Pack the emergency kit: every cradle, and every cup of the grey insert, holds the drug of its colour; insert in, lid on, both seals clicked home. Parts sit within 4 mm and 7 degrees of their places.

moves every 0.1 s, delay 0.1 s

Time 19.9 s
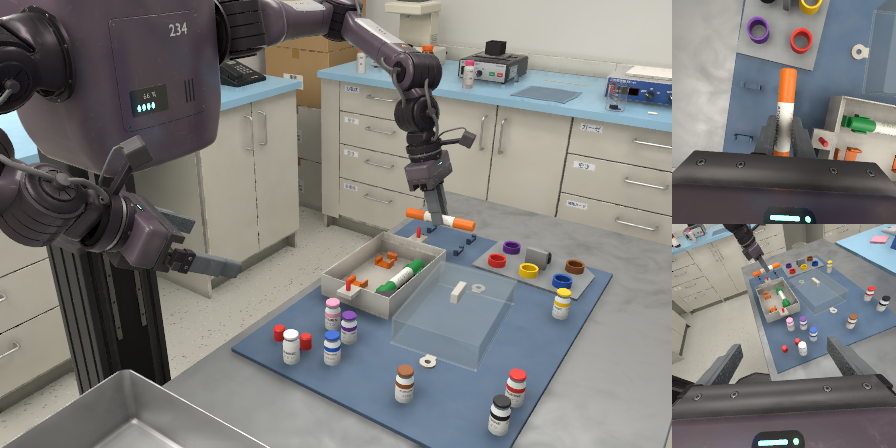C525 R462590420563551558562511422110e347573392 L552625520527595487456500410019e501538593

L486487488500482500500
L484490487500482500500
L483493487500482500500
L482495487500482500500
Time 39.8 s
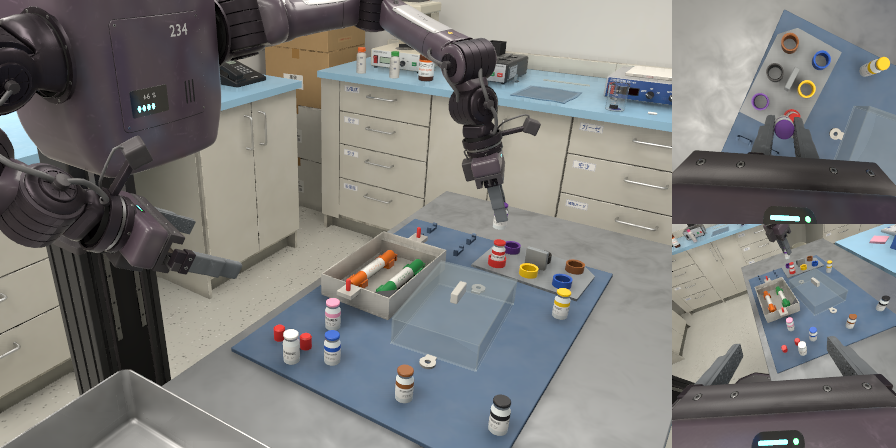C525 R462590420563551558562511422110e347573392 L581619508533594491475500403023e518530573

L519525518500492499500
L507522508500495499500
L501510503
hold
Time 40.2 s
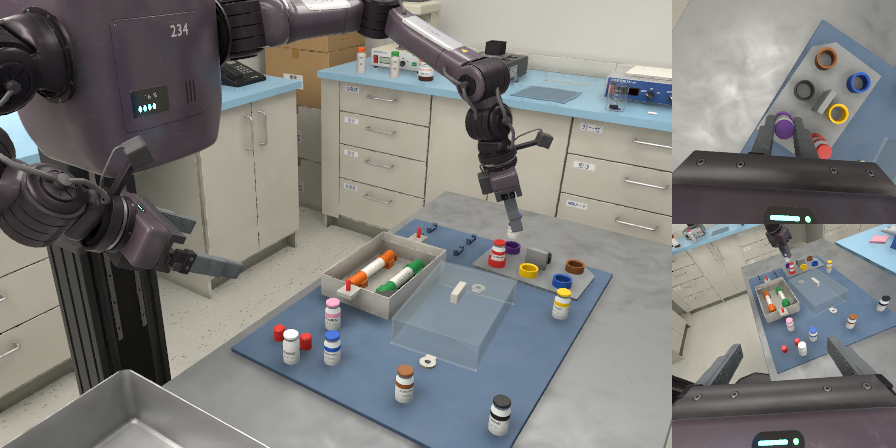C525 R462590420563551558562511422110e347573392 L589628515534594495486500401023e520534571

L498499500
hold
L499502499e503496494
L499507499e504498493
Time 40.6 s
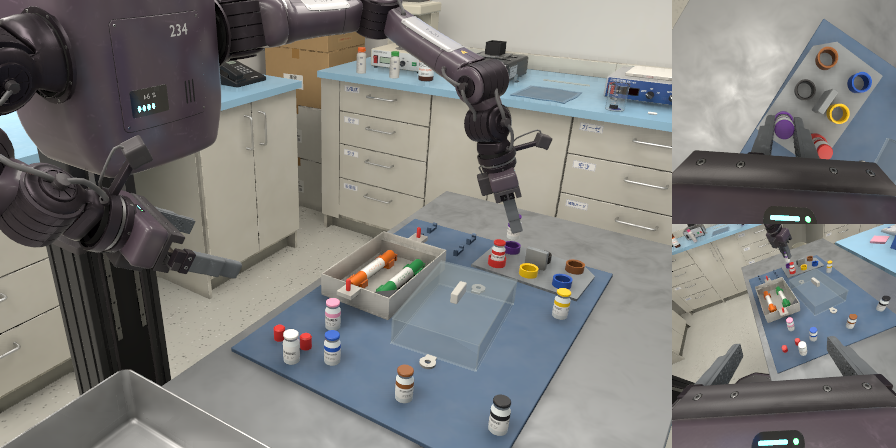C525 R462590420563551558562511422110e347573392 L588629515534594495486500401023e520533570

L498510499
L498511500
L499510501
L499509500
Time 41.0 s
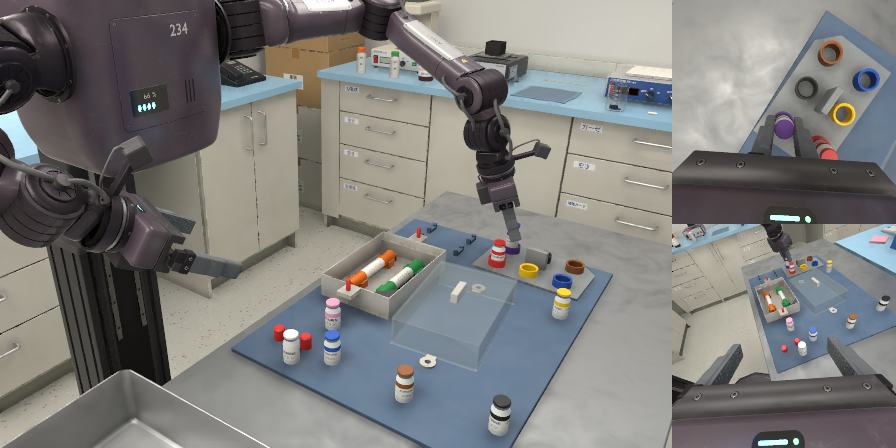C525 R462590420563551558562511422110e346573392 L588634515534594495486500401023e521534569

L498507500500500500510
L499502500500500500509
hold
hold
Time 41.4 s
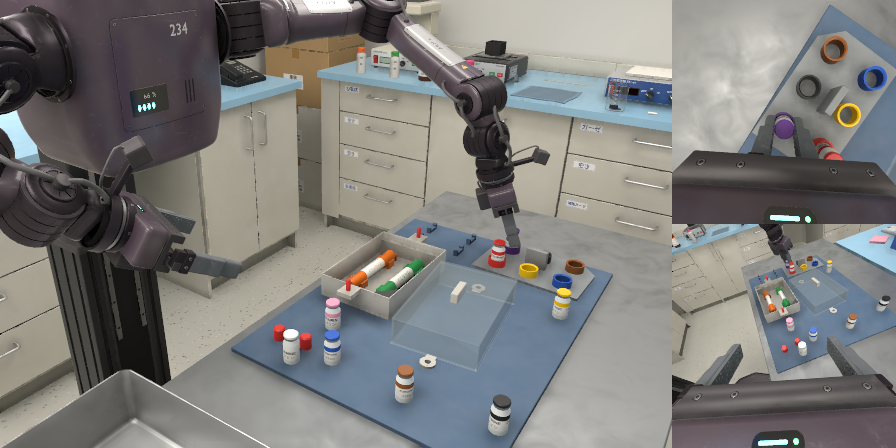C525 R462590420563551558562511422110e346573392 L588635515534594495486500401024e521535568

hold
hold
L499492500
L499479500
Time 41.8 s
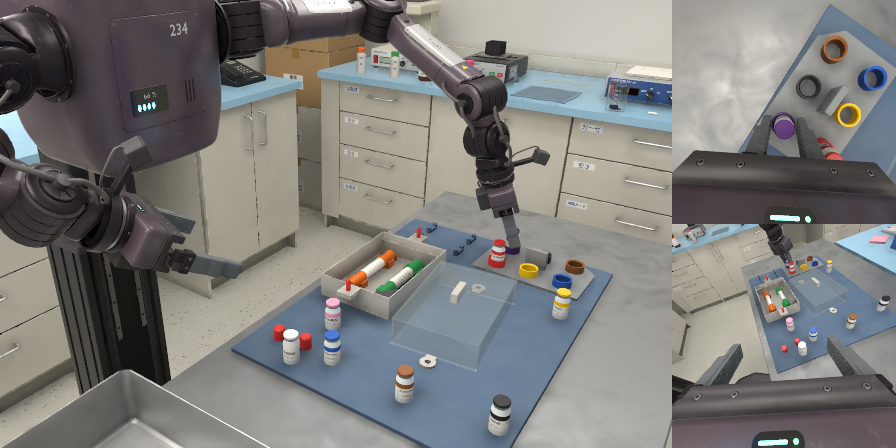C525 R462590420563551558562511422110e346573392 L588635515534594495486500401032e521534568

L495469497500501500500
L489464491500503500500
L479470480500507500500
L467485469500511500500
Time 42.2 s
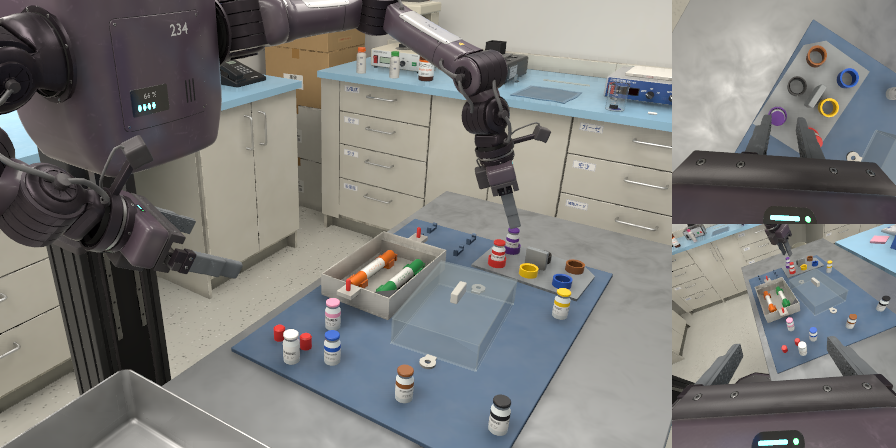C525 R462590420563551558562511422110e346573392 L584621510534594493481500402032e519531572

L460497462500513499503e505496491
L458501461500513500500
L459500461500513500507
L458499461500514500500
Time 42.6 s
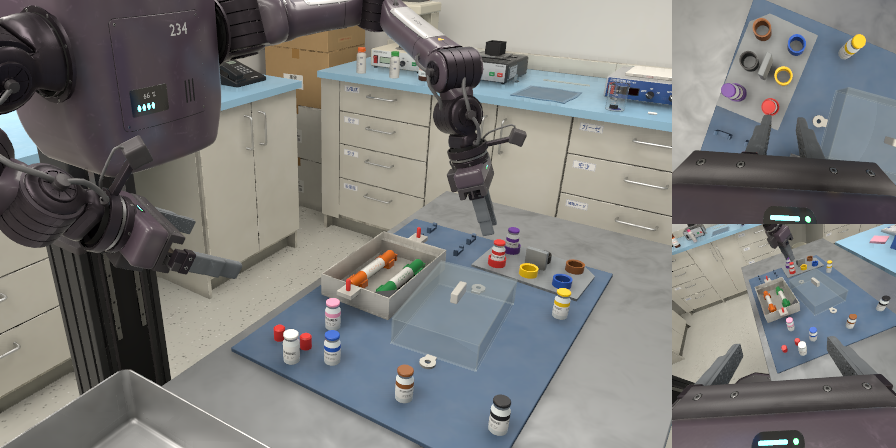C525 R462590420563551558562511422110e347573392 L569621495533594487464500407034e520530570

L458499461500514500503
L458500461500513500500e510494475
L458499461499513500503e510494472
L459499461499514500500e509496471
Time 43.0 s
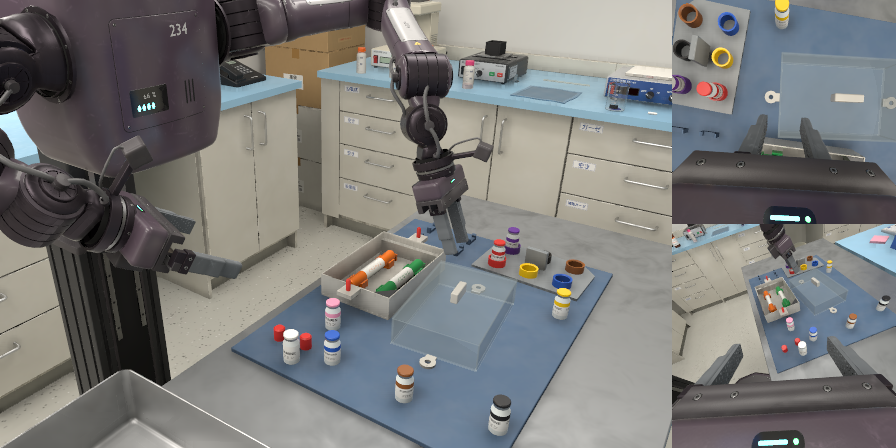C525 R462590420563551558562511422110e347573392 L551620478530594481446500416045e524529561

L458500461500514500500e509496467
L458499461500513500500
L458499461499513500500
L458500462499514500500
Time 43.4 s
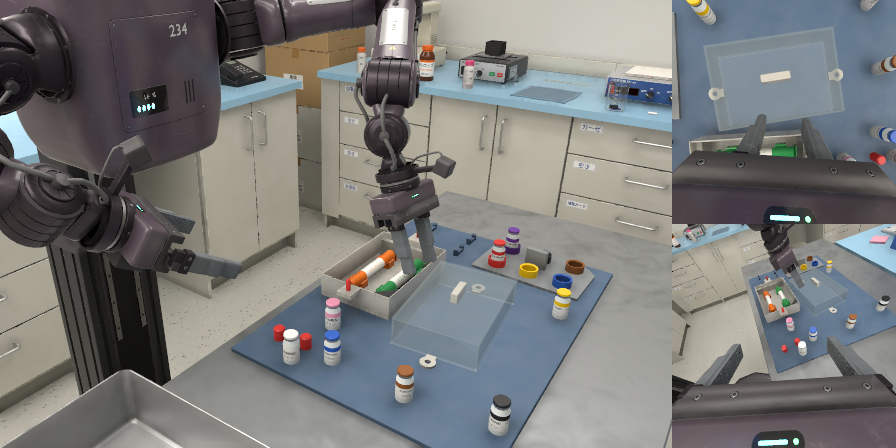C525 R462590420563551558562511422110e347573392 L530621458525593474428500431045e528527543

L458499462499514500500
L458499462500513500500e499498455
L459499462500513500500e496497454
L459499462499514500500e493500455
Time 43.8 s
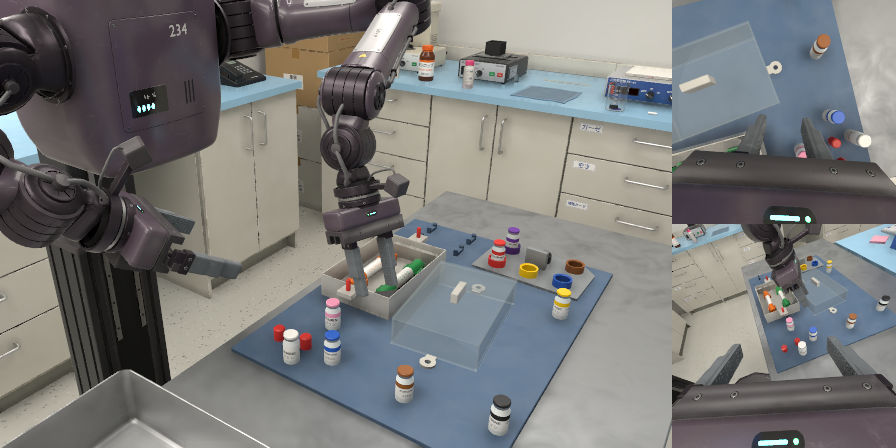C525 R462590420563551558562511422110e347573392 L512620440519593470415500447045e528526523

L464504468499512500500
L474512477499509500500
L485513488499506500500
L494507497
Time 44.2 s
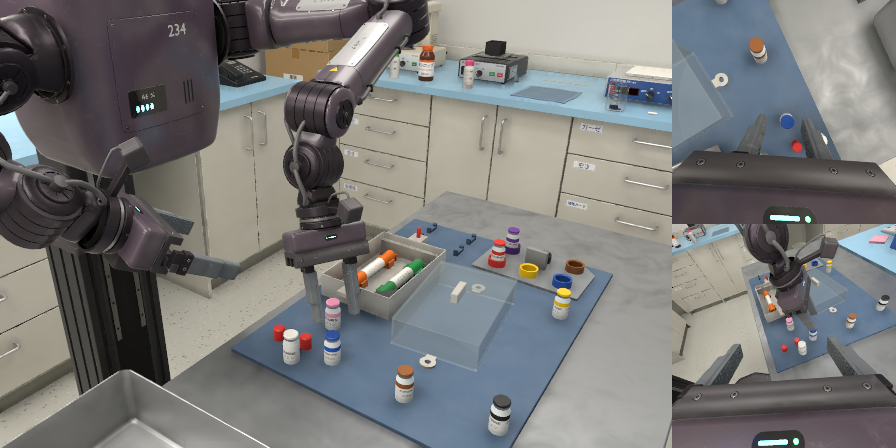C525 R462590420563551558562511422110e347573392 L500625429515593466408500460045e526529511

L499501501
hold
hold
hold
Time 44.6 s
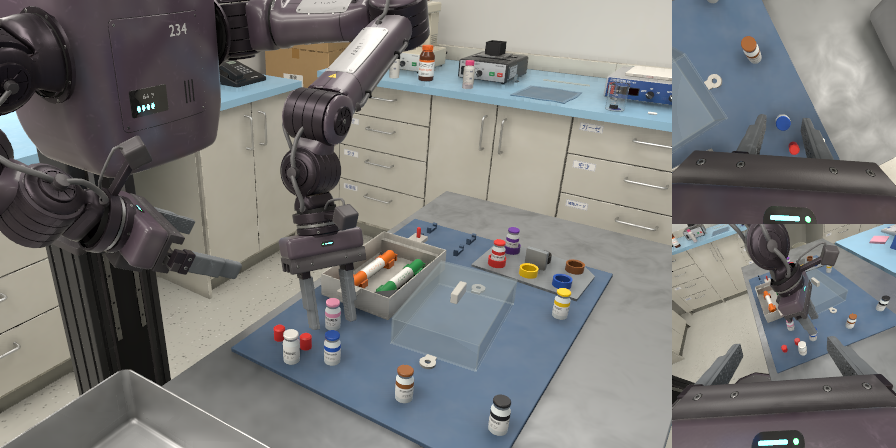C525 R462590420563551558562511422110e347573392 L500625429514593466408500460045e526530510

hold
L501499502
hold
hold
hold
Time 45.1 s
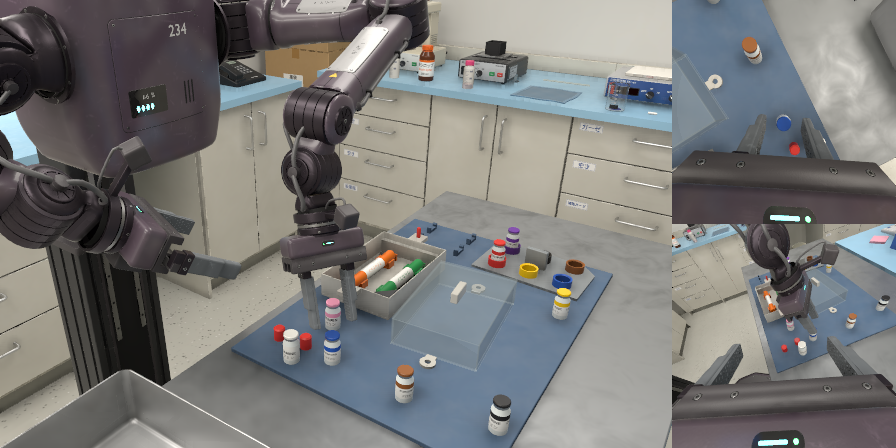C525 R462590420563551558562511422110e347573392 L500625429514593466408500460045e526530511

L499509502
L499519502501500500492
L499522502
L499520502
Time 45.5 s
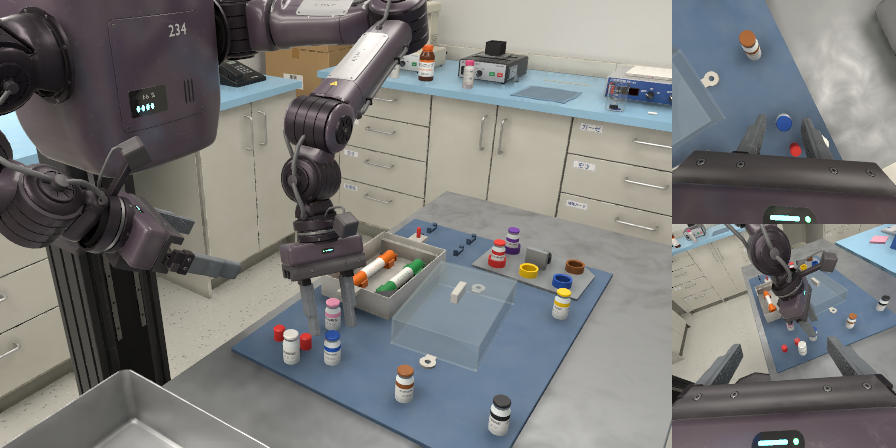C525 R462590420563551558562511422110e347573392 L500630429514593467408500460045e525534509

L500515502
L500509501
L500504501
hold
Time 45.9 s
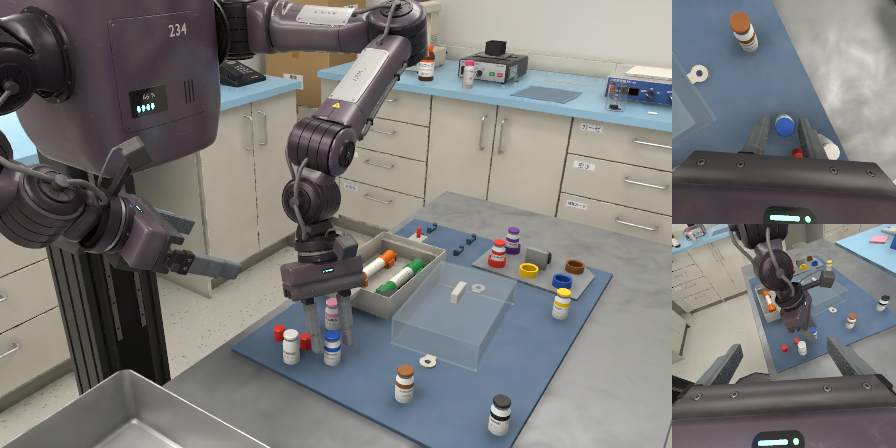C525 R462590420563551558562511422110e347573392 L500636429515593467408500460037e525536508

hold
L499499502499500500482
hold
hold
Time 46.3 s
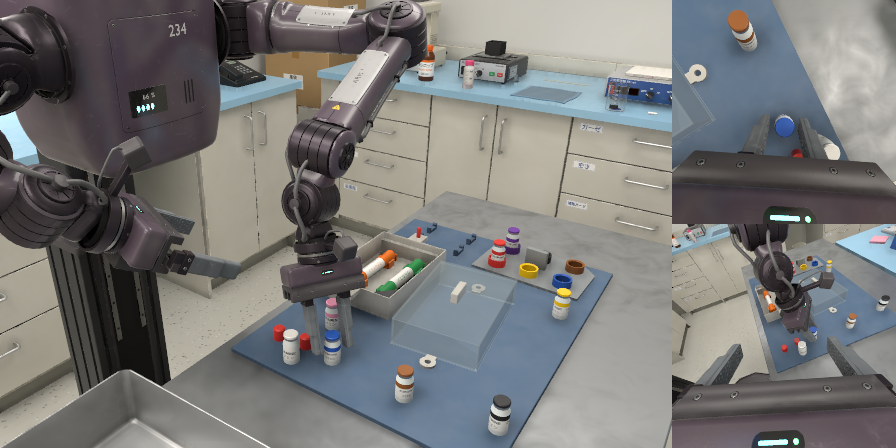C525 R462590420563551558562511422110e347573392 L500636429514593466408500460037e525537509

hold
hold
hold
L500497501
L501487501500499500500
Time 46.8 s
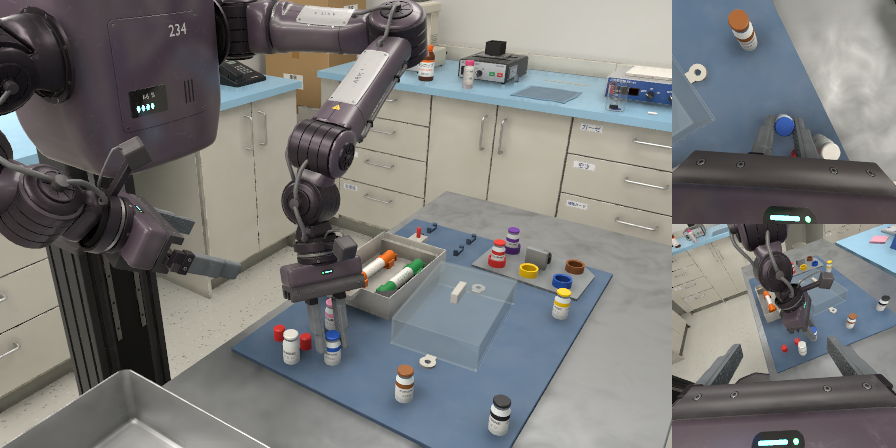C525 R462590420563551558562511422110e347573392 L500636429515593466408500460023e525536509

L503475503500497500500
L513465508500494500500e502477510
L524461513500491500500e504474521
L535467519500490500500e505481528
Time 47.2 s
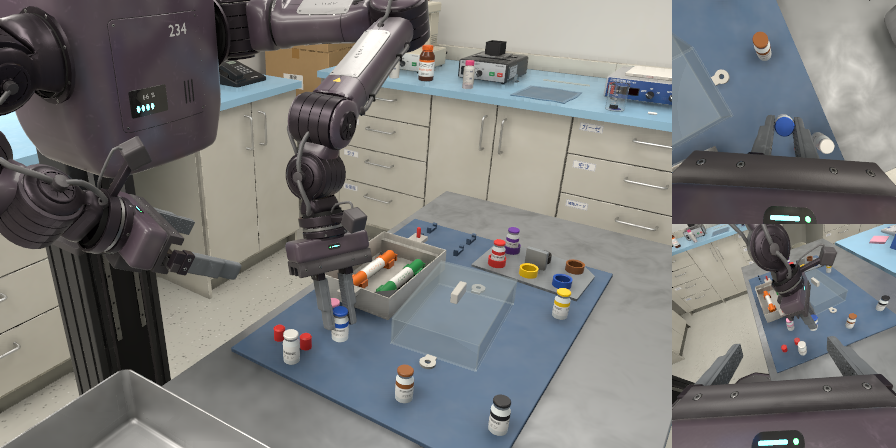C525 R462590420563551558562511422110e347573392 L504624431517593467411500454023e526531512

L542476523500490500500e505488532
L546483525500490500500
L548489526500490500500
L548493526500490500500
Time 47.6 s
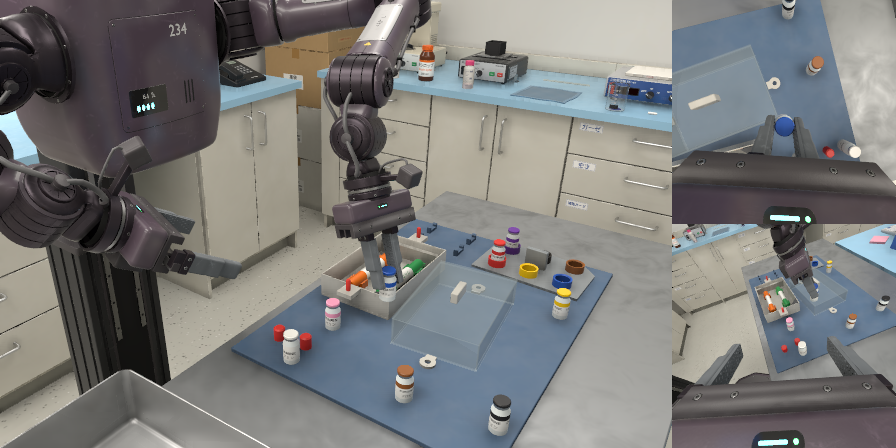C525 R462590420563551558562511422110e347573392 L525614442522593471420500440023e528524530

L548496526500490500500
L548497526500490499500
L549498526500490499500
L549499526500490500500e498499516
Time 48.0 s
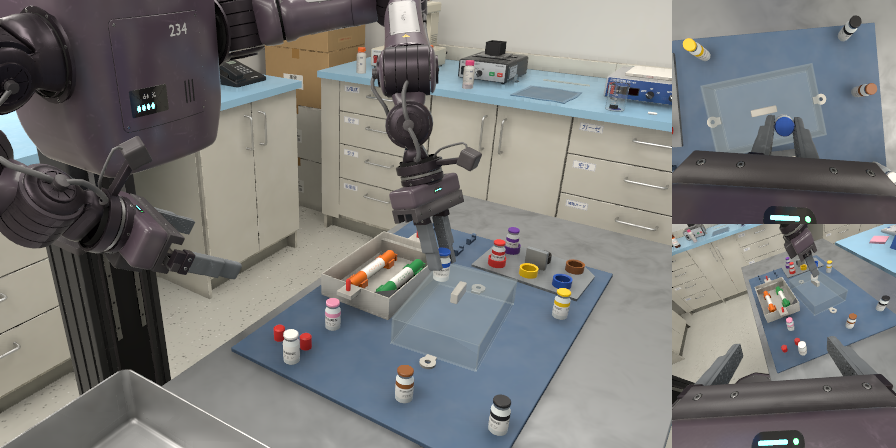C525 R462590420563551558562511422110e346573392 L547613454526593474430500428023e528525542

L548500526500490500500e498499513
L548499525500490499500
L548499526500490499500
L547499525500490500500
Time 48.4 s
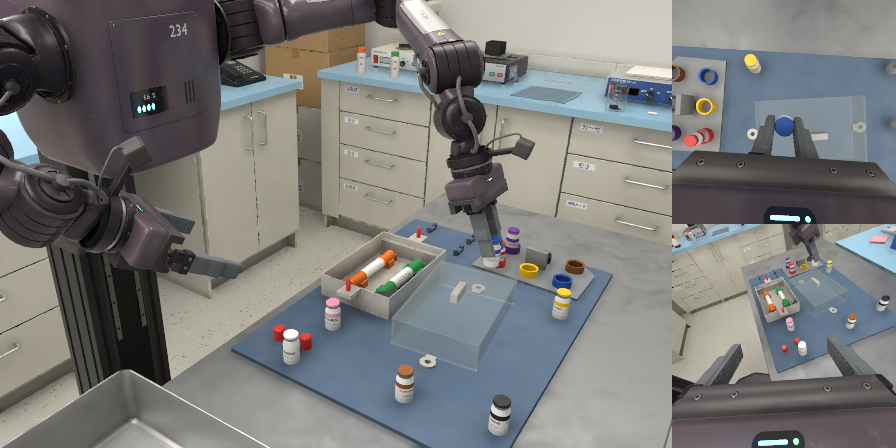C525 R462590420563551558562511422110e347573392 L568613465530593479442500418023e527526547

L548500526500490500500
L548502526500490499500
L547506525500490499500
L544513523500490500500
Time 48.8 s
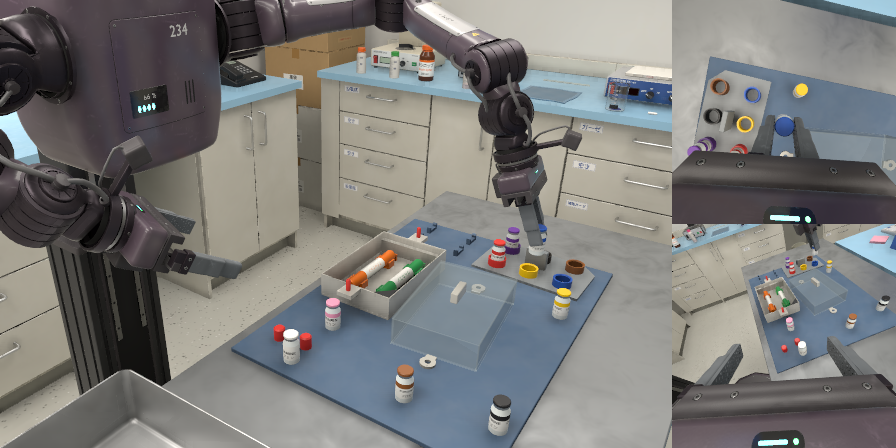C525 R462590420563551558562511422110e347573392 L587614475532593483454500411023e528527548

L539521521500490500500
L525527515500492499500
L512529508500494499500e502512486
L503518503e501507490
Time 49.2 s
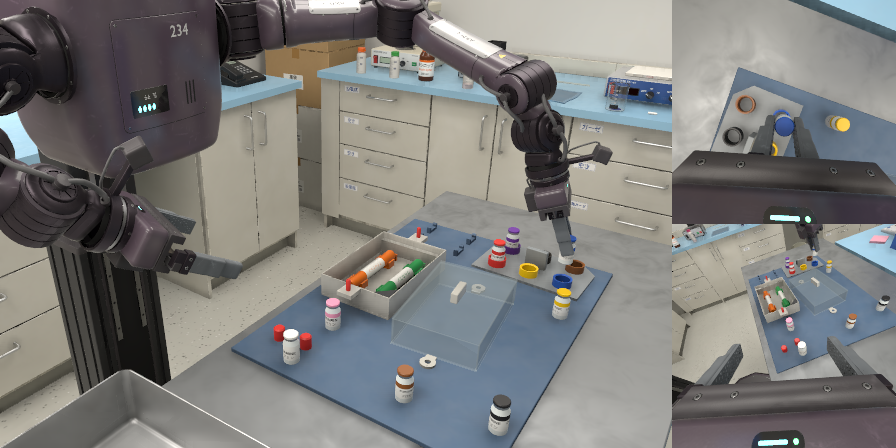C525 R462590420563551558562511422110e346573392 L602625482534593487466500406023e529533542

L499505500
hold
hold
hold
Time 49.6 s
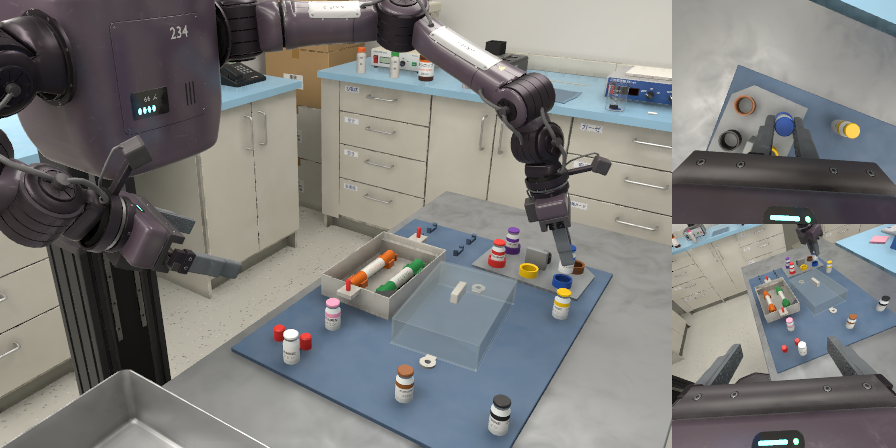C525 R462590420563551558562511422110e347574392 L602628482535593488467500406023e529534540

hold
hold
L498500500
hold
L498499501
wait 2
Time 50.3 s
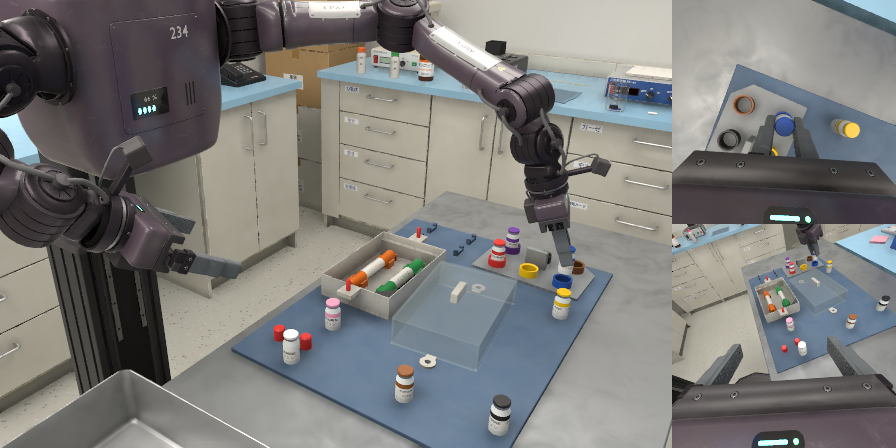C525 R462590420563551558562511422110e347574392 L602628482535593488467500406023e529534540

L498503501500500499500
L498507501
L499510501
L500511501
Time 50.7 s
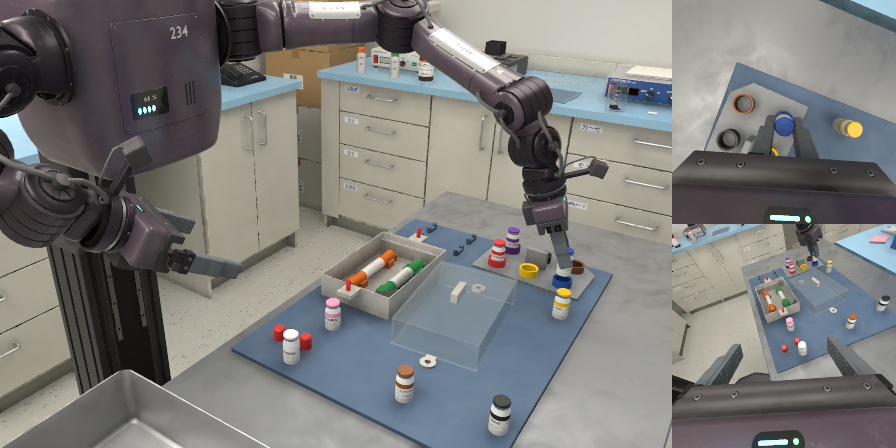C525 R462590420563551558562511422110e347574392 L602630483535593488467500406023e529536540

L499510501
L499508501500500499510
L499504500500500499509
hold
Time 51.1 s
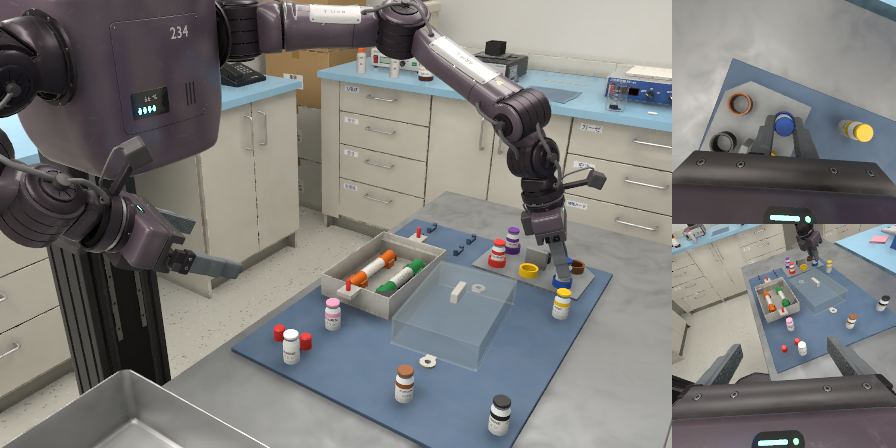C525 R462590420563551558562511422110e347574392 L602635483536593488467501406023e529538539

hold
hold
hold
L499497501
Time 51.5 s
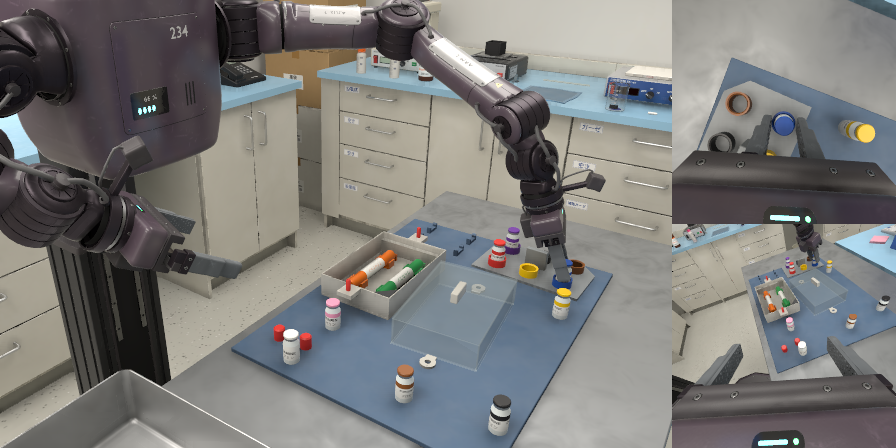C525 R462590420563551558562511422110e347574392 L602635482536593488467501406032e529538539

L499486501
L498475500
L493466495500502500500
L485466488500504500500
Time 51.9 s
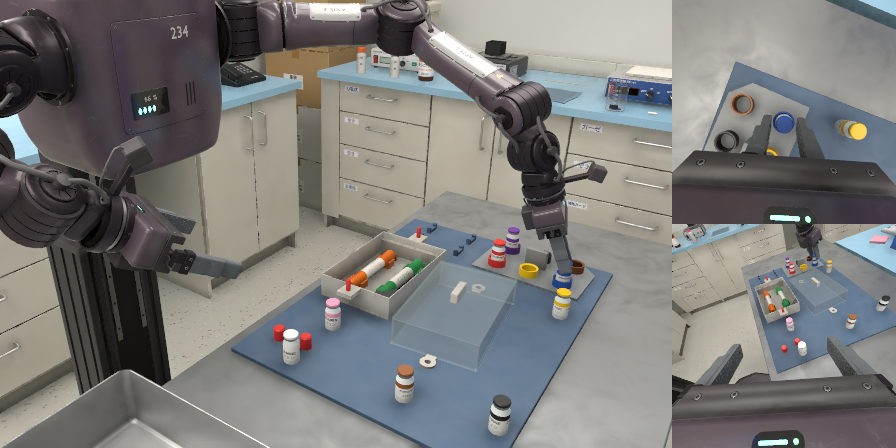C525 R462590420563551558562511422110e347574392 L601628482536593488467501406032e529533542

L474478477500506500500
L464493468500509500504
L459499462500511500500
L459500462500511500508e501496486
